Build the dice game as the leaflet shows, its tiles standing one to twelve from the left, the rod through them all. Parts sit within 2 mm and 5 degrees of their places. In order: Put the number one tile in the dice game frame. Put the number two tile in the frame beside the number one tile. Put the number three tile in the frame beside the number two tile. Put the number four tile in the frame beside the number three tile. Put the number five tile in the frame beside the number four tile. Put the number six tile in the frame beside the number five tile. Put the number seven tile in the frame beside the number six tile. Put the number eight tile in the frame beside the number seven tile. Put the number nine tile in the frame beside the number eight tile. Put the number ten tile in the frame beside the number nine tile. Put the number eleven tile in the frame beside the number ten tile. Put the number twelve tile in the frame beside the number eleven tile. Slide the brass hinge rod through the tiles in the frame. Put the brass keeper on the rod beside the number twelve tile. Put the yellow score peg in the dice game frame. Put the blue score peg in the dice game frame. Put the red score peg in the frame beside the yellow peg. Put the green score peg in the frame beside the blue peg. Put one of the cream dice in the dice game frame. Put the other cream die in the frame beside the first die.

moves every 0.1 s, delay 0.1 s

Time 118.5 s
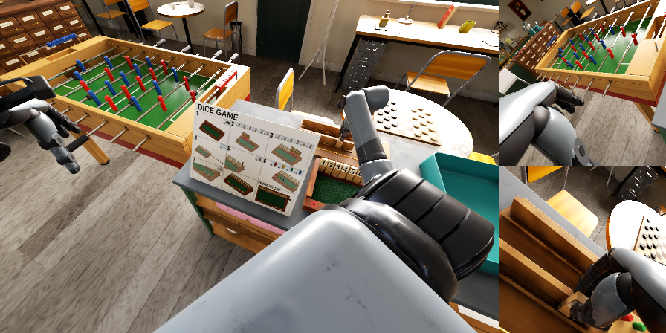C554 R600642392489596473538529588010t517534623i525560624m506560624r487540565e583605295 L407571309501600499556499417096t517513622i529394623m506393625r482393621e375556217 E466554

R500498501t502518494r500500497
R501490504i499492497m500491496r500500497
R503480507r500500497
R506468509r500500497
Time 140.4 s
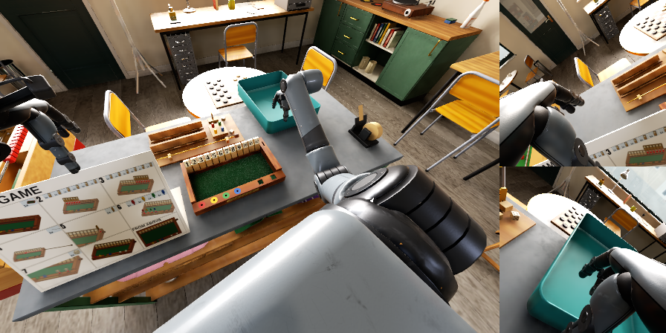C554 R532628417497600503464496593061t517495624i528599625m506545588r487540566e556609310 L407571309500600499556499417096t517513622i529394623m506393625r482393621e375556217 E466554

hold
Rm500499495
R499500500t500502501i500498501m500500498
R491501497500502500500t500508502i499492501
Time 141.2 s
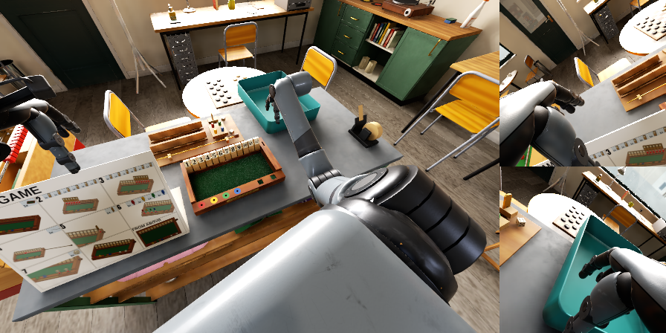C554 R519630412497600502472497596049t517501625i527589624m506544575r487540566e550613307 L407571309500600499556499417096t517513622i529394623m506393625r482393621e375556217 E466554

R452503483498508501500i499488485
R452504483499508501500t500501496i499490490
R452504483499507500500t500506491i499490495
R452504482498507500500t500511485i499491499
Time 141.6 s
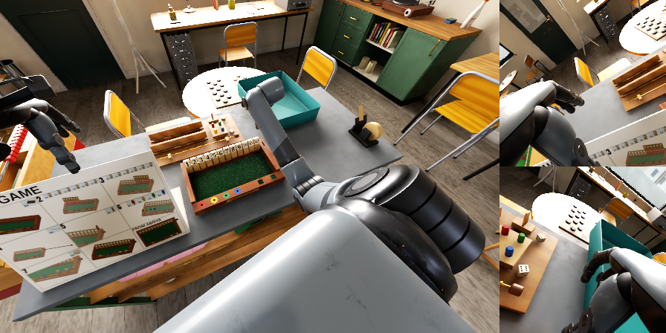C554 R499631405496600500483499599036t517506621i526574610m506544575r487540566e539615304 L407571309500600499556499417096t517513622i529394623m506393625r482393621e375556217 E466554

R452504482498508501500t500510486i499494499
R451503483498508501500t500509492i499495500e482498501
R452504483498508500500t500510497i499496500e490495507
R453504483499507500500t500512499e488494507
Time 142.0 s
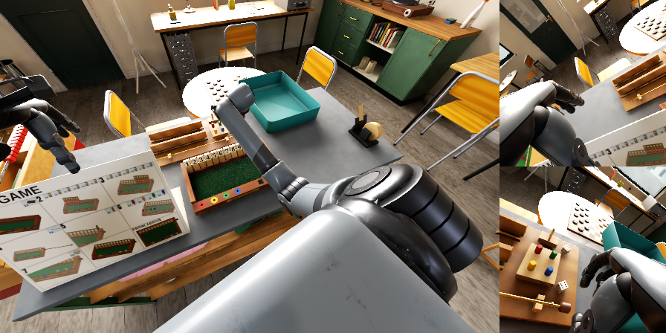C554 R480632398494600498494501600021t517518608i526567609m506544575r487540566e532615303 L407571309500600499556499417096t517513622i529394623m506393625r482393621e376556217 E466554

R454507483499507501500t501503499i500496498m500500499e486493506
R461516486499506501500t500498500i500499500m500500501e489494504
R472525489499504501500t500501500i500501500m500500501e494497503
R485526494499502501500e502499503
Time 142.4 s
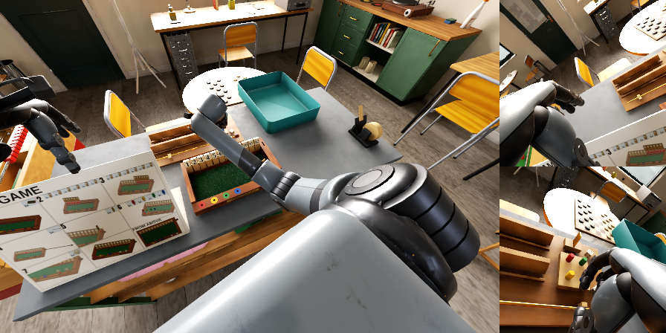C554 R462638391494600497504503600014t517523607i525563608m506544575r487540566e527613306 L407571309500600499556499417096t517513622i529394623m506393625r482393621e376556217 E466554

R495521498t500504500e504500502
R500512500t501504498i500495498m500500498r500500499e503500500
R500504499500500500500t501509497i499490496m500500497r500500497
Rt500501500i500499500m500500499r500500501
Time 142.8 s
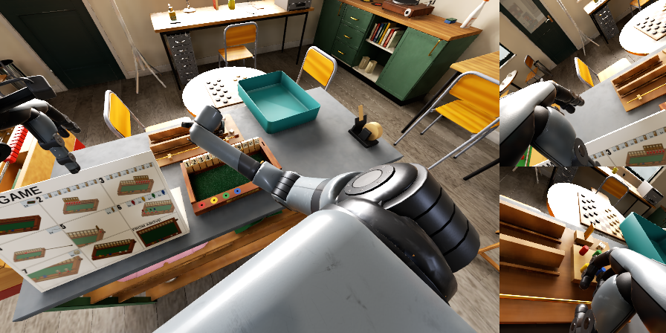C554 R459646390493600497505504600006t518530606i525560607m506544574r487540565e527612307 L407571309500600499556499417096t517513622i529394623m506393625r482393621e375556217 E466554

R500499500i500505502m500500501
Rt499496502r500500502
hold
hold
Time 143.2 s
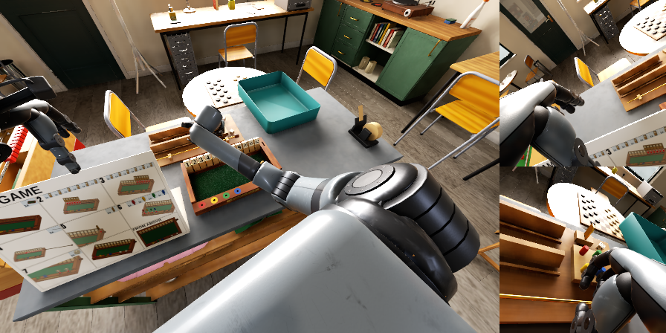C554 R459646390493600497505504600009t517528607i526564609m506544574r487540567e527612307 L407571309501600499556499417096t517513622i529394623m506393625r482393621e375556217 E466554

hold
R500499500
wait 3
R501505500t500505500i499495500
R501510500
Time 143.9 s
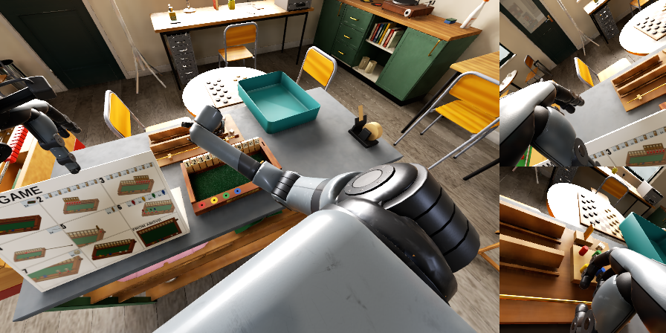C554 R459646391493600497505504600010t517528608i526565609m506544575r487540567e527613307 L407571309501600499556499417096t517513622i529394623m506393625r482393621e375556217 E466554

R500513500i499495500
R500512500i499495500
R501509500i500495500
R501506500t500502500i500495500
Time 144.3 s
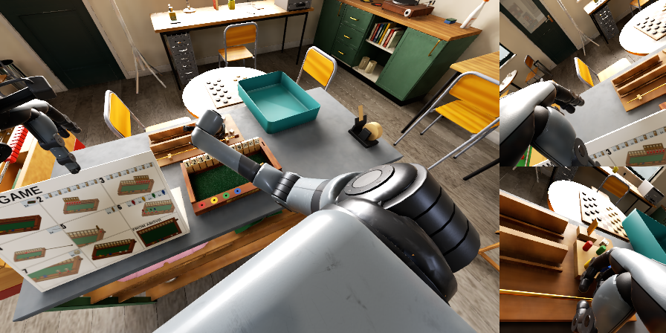C554 R459651391493600497505504600001t517533608i525558609m506544575r487540567e527613306 L407571309501600499556499417096t517513622i529394623m506393625r482393621e375556217 E466554

Rt500503500i500495500
Rt500504500i500495500
Rt500504500i500501500
R500500500t500504500
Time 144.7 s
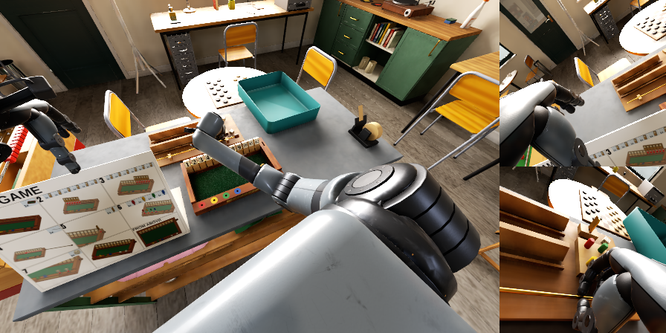C554 R459652391493600497505504600000t517536608i524553610m506544575r487540567e527613306 L407571309501600499556499417096t517513622i529394623m506393625r482393621e375556217 E466554

Rt500504500
Rt500500499i500499500
Rt501503498i500495498m500500499r500500499
Rm500500497r500500497
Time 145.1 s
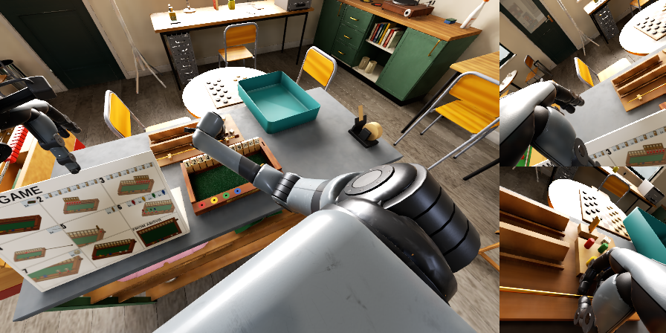C554 R459652391493600497505504600000t517539607i525554609m506544575r487540567e527613306 L407571309501600499556499417096t517513622i529394623m506393625r482393621e375556217 E466554

hold
Rm500500497r500500497
Rm500500497r500500498
Rr500501498
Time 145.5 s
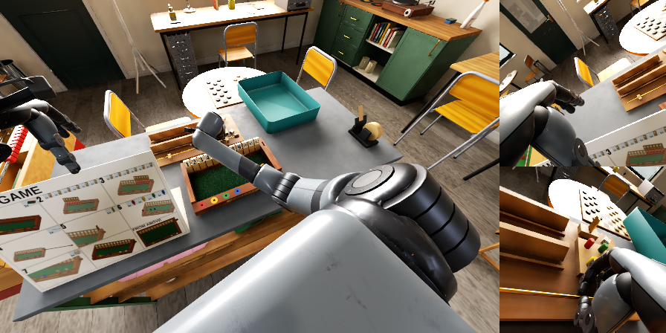C554 R459652391493600497505504600000t517539607i524553609m506544571r487540563e527613306 L407571309501600499556499417096t517513622i529394623m506393625r482393621e375556217 E466554

hold
R500500499
hold
hold
R500489500
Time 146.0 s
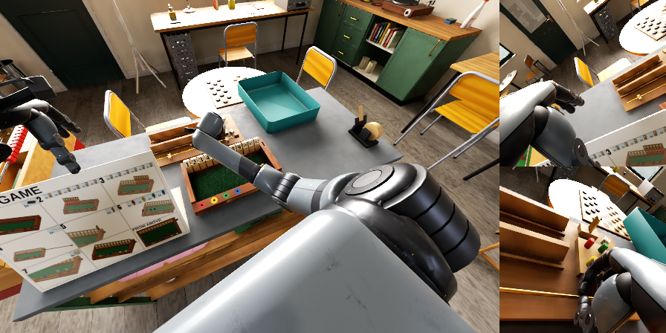C554 R459652391493600497505504600000t517539607i524553609m506544569r487541562e527613306 L407571309501600499556499417096t517513622i529394623m506393625r482393621e375556217 E466554

R500476500
R500462500i500496498
R504455500
R519461504499500500500
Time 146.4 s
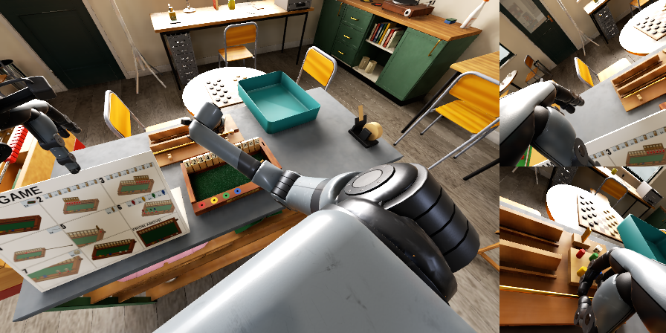C554 R460638391493600497505503600000t517539607i524553609m506544569r487541562e527612308 L407571309501600499556499417096t517513622i529394623m506393625r482393621e375556217 E466554

R535474507498500499500m500500501
R547488509498500499500e527502503
R552496510497500499500
R553500511497500499500
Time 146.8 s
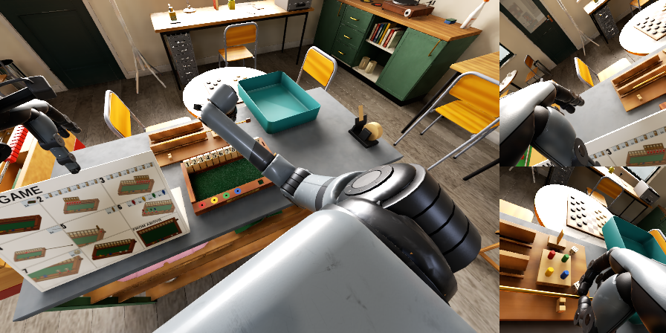C554 R478631394494600494505506600000t517539607i524553609m506544570r487541562e537612309 L407571309501600499556499417096t517513622i529394623m506393625r482393621e375556217 E466554

R552500510497500499500
R552500510497500499500
R552499510498500499500
R553499510498500498500
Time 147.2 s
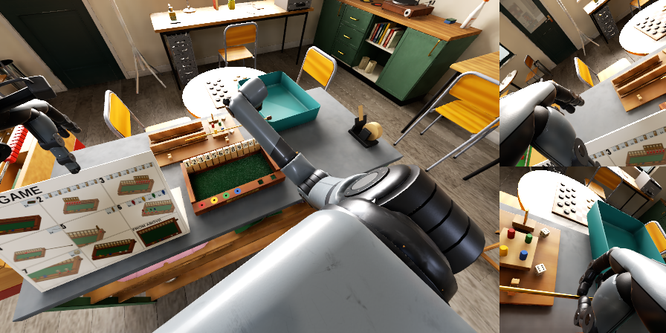C554 R501631399495599490505510599000t517539607i524553609m506544570r487541562e549613308 L407571309501600499556499417096t517513622i529394623m506393625r482393621e376556217 E466554

R553499510497499498500
R553500510
R552500510498500499500
R552500509498500499500
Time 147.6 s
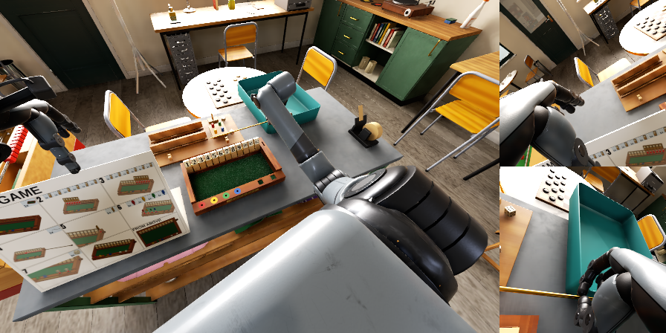C554 R525631403498599487504513599000t517539607i524553609m506544570r487541562e558611307 L407571309501600499556499417096t517513622i529394623m506393625r482393621e375556217 E466554

R552500509498500499500
R552500510498500499500
R552499510497500499500e521488504
R552499510497500499500
